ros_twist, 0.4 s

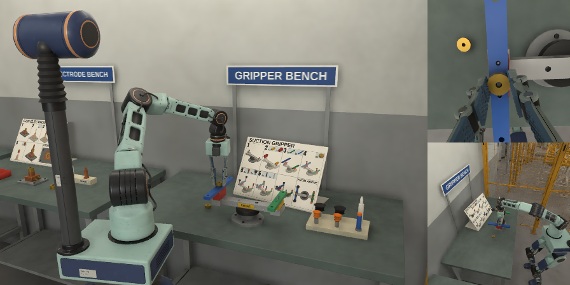R 563 -167 1011, 4 0 -100, -2 -100 0, 29. Base. Camera -952 -464 1581, 95 20 -25, 20 -98 -3

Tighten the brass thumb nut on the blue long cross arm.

twist: {linear: {x: 0.000, y: 0.002, z: 0.000}, angular: {x: -0.01, y: 0.00, z: 0.06}}
gripper: {position: 0.044}
cmd_vel: {linear: {x: 0.000, y: 0.000}, angular: {z: 0.000}}
